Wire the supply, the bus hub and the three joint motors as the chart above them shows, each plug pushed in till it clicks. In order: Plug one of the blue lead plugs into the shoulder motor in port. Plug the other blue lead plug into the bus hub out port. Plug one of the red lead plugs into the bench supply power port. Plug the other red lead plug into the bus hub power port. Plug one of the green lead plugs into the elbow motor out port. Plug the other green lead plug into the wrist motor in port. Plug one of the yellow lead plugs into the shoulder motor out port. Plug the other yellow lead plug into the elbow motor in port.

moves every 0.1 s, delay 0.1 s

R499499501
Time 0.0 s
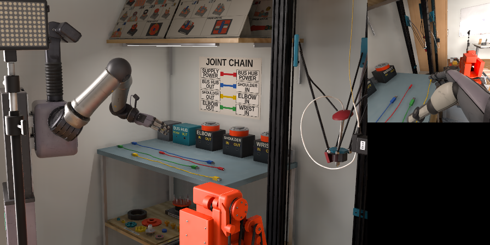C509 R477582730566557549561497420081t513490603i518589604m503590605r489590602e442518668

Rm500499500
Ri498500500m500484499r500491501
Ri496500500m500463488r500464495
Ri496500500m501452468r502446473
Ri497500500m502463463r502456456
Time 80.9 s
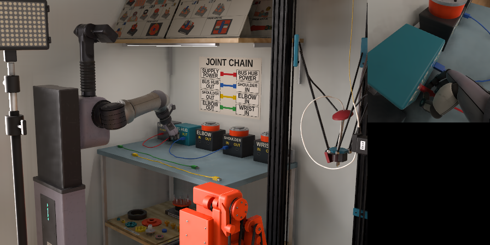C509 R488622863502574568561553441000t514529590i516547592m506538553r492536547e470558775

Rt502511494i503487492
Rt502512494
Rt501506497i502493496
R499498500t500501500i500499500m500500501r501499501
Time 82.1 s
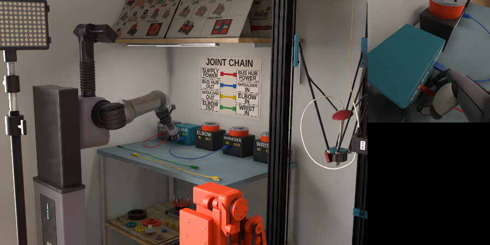C509 R488622863502574568561553441013t514522590i514557591m506537557r492534551e470559775

R495485483
R494479476
R492477473m500500501
R494483480
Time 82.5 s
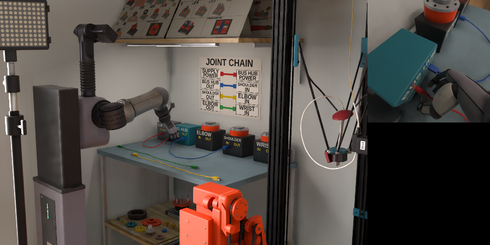C509 R486617857502573568561553441012t514523590i514557592m505537561r492534555e475551769

Rm500500501
R498497497
hold
hold
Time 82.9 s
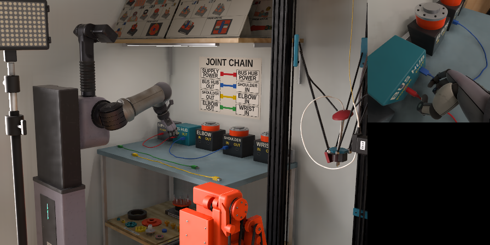C509 R485614853502573568561553441011t514523590i514557592m505537562r492534555e476548767

hold
Rt500499501i500501501
Rt500494507i498507508
Rt500482513i498519513
Rt500475513i498526511
Rt499474506i500522504
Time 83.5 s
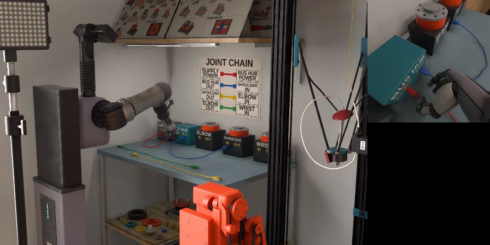C509 R485614853502574568561553441029t515512600i512570603m505537562r492534555e476548767

Ri501514499
Rt499491498
Rt499496499
hold
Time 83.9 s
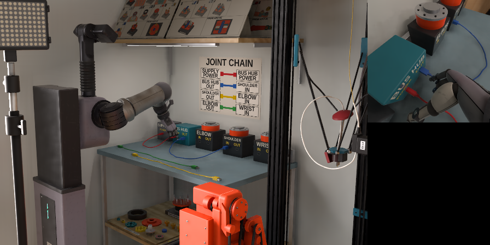C509 R485614853502574568561553441059t513490603i513588604m505537562r492534555e476548767

hold
R492498496501495498500t500505502i500498501
R484497493501489496500t500516501i500489501
R475494488502482493500t500516501i500488501
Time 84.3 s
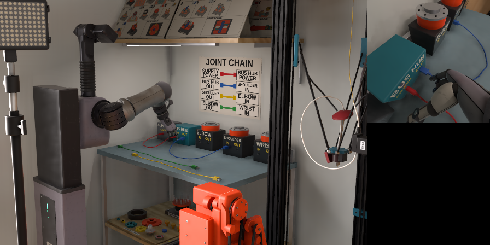C509 R483613853500573568565552444053t513495605i513584605m505537562r492534555e476547766

R468493485503477490500i500488500
R463493483503473489500t500510500i500489500
R461494483503472489500t500513500i500488500
R460495483503472489500t500512500i500488500
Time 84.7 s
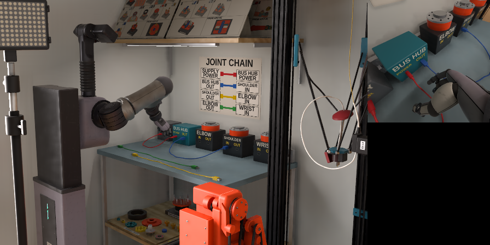C509 R471611847488571569584544469029t513511605i513569606m505537562r492534555e478540760

R461496483503472488500t500504500i500496500
R461497483503471488500t501516496i501484496m500500498r500500499
R461498484503471488500t500502500i500497500m500499500r500500501
R460500484503471489500t501513497i501485497m500500499r500500499
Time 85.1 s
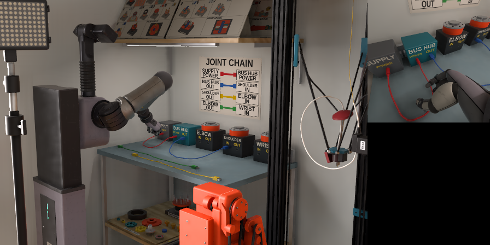C509 R457610841475572565595532501009t513524603i513555604m505537561r492534555e477535757

R460501484503472489500t499496501i499504501m500500501r500500501
R460502484503472489500t499495501i499504501
R460503484503471488500
R460504484503471488500t500496501
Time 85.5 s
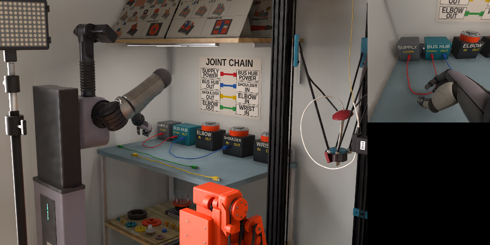C509 R443611836464574557592518535015t512520604i513559605m505537562r492534556e476532756

R461505484503472489500
R464505486503474490500
R469505488503478491500
R474505490502482493500
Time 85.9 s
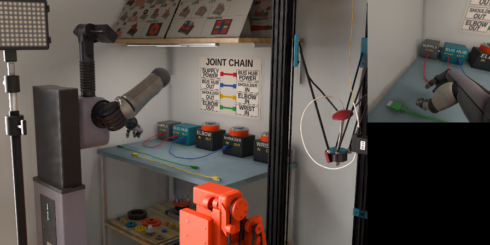C509 R429613830457577547576503565017t513519605i513559605m505537562r492534556e475532757

R480504492501486495500
R488502495501491497500
hold
hold
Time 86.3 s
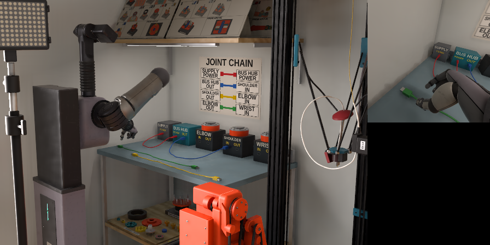C509 R425614828455578543569500572017t513519605i513559605m505537562r492534556e474532758

R499500500
hold
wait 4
R496504506500501500500
R492510511
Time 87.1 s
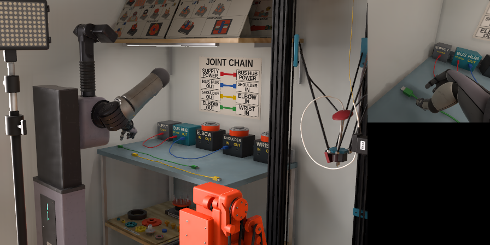C509 R425614828455578543569500572017t513519605i513559605m505537562r492534556e474532759

R489515517500502499500
R488517519500502499500
R488518518500503500500
R489517516
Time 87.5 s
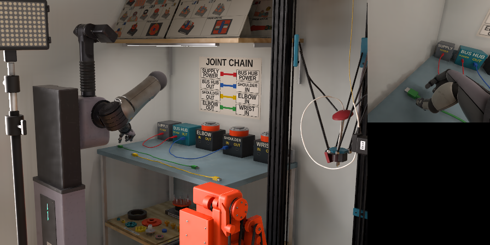C509 R421620834457579544571500570017t513519605i513559605m505537562r492534556e470537767

R491516513500502500500
R493514510
R494511507
R496508504
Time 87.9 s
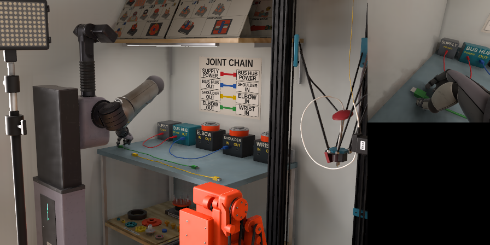C509 R419625838457579545572500569017t513519605i513559605m505537562r492534556e467542772

R498505502
hold
hold
hold
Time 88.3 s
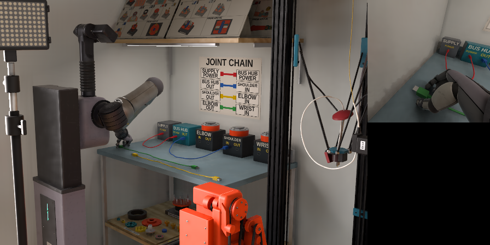C509 R418627839457579545572500569017t513519605i513559605m505537562r492534556e466543773

Rt500507500i500495500
hold
Rt500507500i500494500
Rt499506500i500494500
Rt500506500i501494500
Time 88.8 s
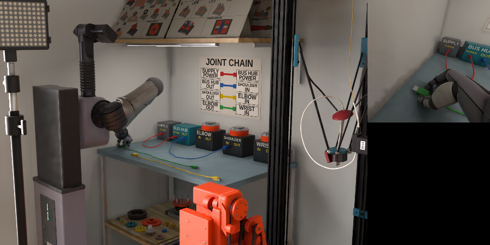C509 R418627839457579545572500569007t513526605i513554606m505537562r492534556e466543773

Rt500506500i501494500
Rt500506498i501494498r500500499
R499500500t500510496i501490496m500500497r500500498
Rt500507497i501493497r500500497
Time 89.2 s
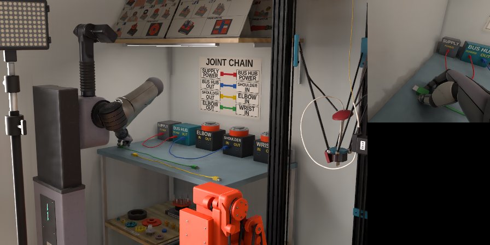C509 R418627839457579545572500569004t513527605i513552606m505537562r492534555e466543773

hold
Rm500500497r500500498
R500492499500501500500r500500498
R502482499500503500500
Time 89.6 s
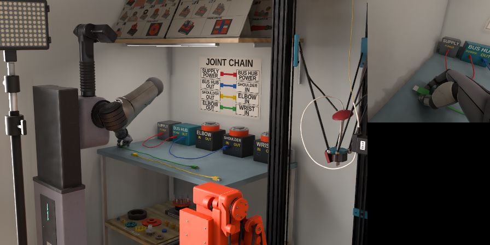C509 R418626839457579545573500569005t513527605i513552605m505537558r492534552e466543773

R511472495500509500500t501507498m500500497r500500498e503480487
R523468490500515500500
R541473483500523500500
R555481478500528500500t501508498i501493498r500501499
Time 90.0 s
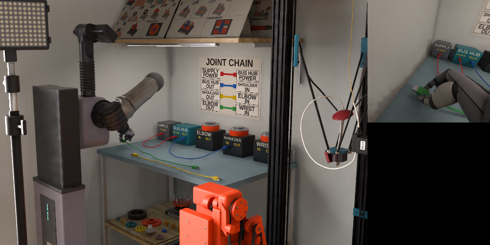C509 R428616835467578553585500553005t513527605i513552605m505537555r492534550e468536767

R564488475499531500500t501509497i501491497m500500499r500501498
R567491474499532500500t501511497i501490497m500501498
R568492474499532499500t502512496i502488496
R568494474499532499500t501514495i502487495r500501499
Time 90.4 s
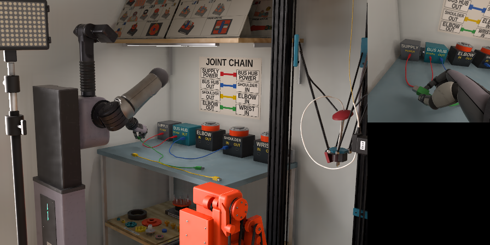C509 R449613828486579560597501522004t513528604i513552605m505538553r492535548e474531758

R568496475499531499500t502515495i503485495
R568498475500531500500
R569500475500531500500r499501499e517505479
R569502475500531500500
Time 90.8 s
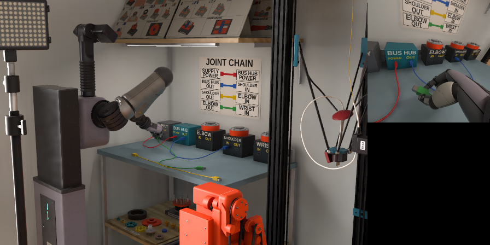C509 R474612819508579561599501485004t513528604i515551606m505538553r492536548e480531749

R568504475499530499500t502513496i501487495
R568505476499530499500t501512496i500488496
R567506477499529499500t502513496i501487495
R565507481499528500500t502512496i501489496
